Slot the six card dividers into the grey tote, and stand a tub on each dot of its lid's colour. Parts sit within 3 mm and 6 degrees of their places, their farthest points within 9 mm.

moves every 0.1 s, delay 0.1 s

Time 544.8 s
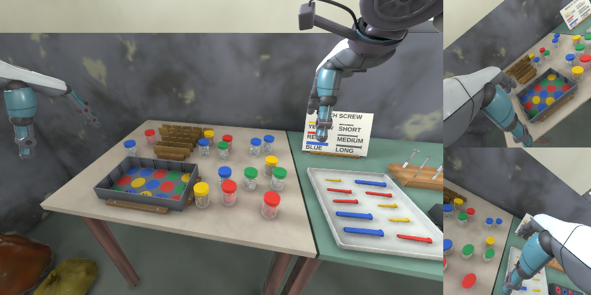C533 R552544342500600500532500595119t521486652i530630654m506630655e637520257 L406551336500600501468501405119t521514652i530370654m506370654e329573262

hold
B500500494
B500500481
B500500469
B500500467
B500500478
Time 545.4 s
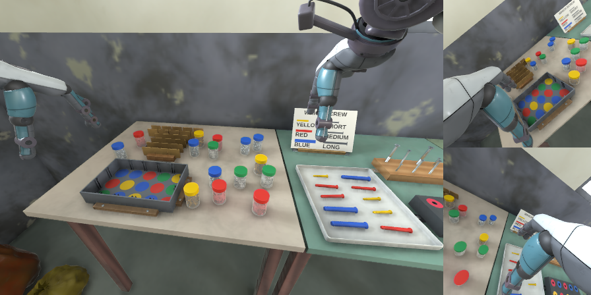C533 R552544342501600500532500595119t521486652i530630654m506630655e636520259 L406551336500600501468501405119t521514652i530370654m506370654e329574260

hold
hold
hold
hold
hold
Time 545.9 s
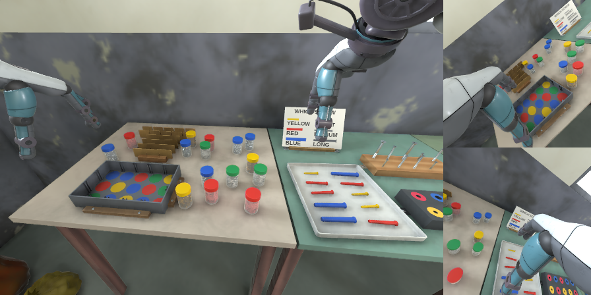C533 R552544342501600500532500595119t521486652i530630654m506630655e638521257 L406551336500600501468501405119t521514652i530370654m506370654e330573262

hold
hold
hold
hold
Le497494495
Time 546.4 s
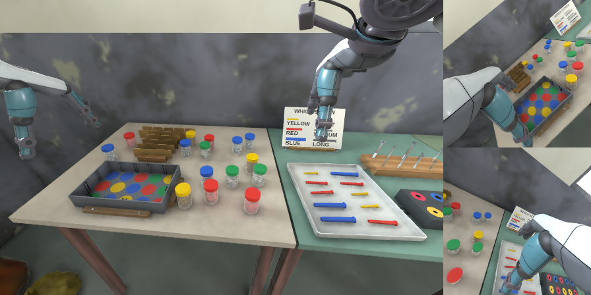C533 R552544342500600500532500595119t521486652i530630654m506630655e638520257 L406551336500600501468501405119t521514652i530370654m506370654e330573262

Le495491492
Le495490492
Le495491492
Le495489491
Le495490491
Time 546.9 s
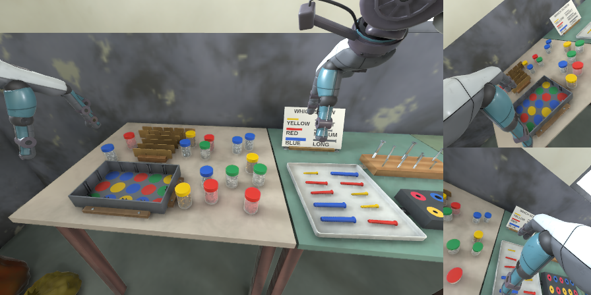C533 R552544342500600500532500595119t521486652i530630654m506630655e637520257 L406551336500600501468501405119t521514652i530370654m506370654e327569258

Le495491491
Le497491494
Le497491494
Le496491492
Le497491493
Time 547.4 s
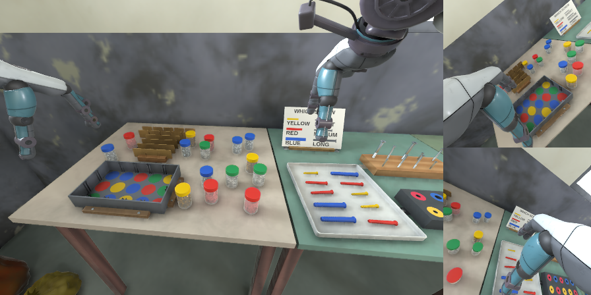C533 R552544342500600500532500595119t521486652i530630654m506630655e637520257 L406551336500600500468501405119t521514652i530370654m506370654e325564254

Le497492493
Le497492493
Le497491493
hold
Le498492495
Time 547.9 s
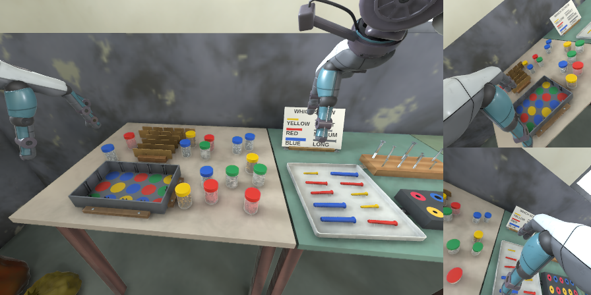C533 R552545342500600500532500595119t521486652i530630654m506630655e637521257 L406551336500600501468501405119t521514652i530370654m506370654e324560251

Le497492493
Le498491494
Le498491494
Le498491494
Le498492494
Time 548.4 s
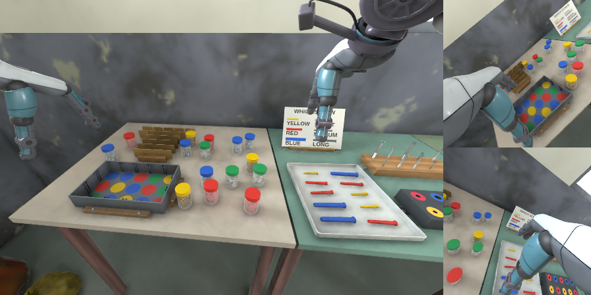C533 R552544342500600500532500595119t521486652i530630654m506630655e637520257 L406551336500600501468501405119t521514652i530370654m506370654e323555248

Le498492494
Le497491492
hold
Le498492495
Le498490494
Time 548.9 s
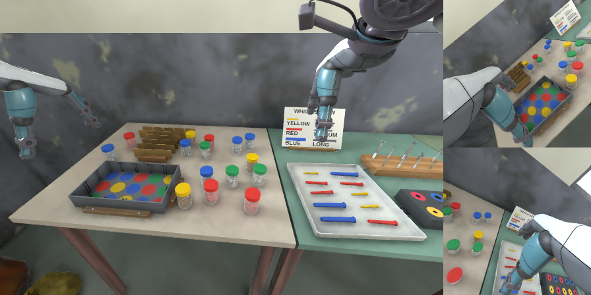C533 R552544342500600500532500595119t521486652i530630654m506630655e637520257 L406551336500600501468501405119t521514652i530370654m506370654e322551245

Re499499500 L499500500e498489493
Le499491493
Le499491493
Le499490493
Le499490493
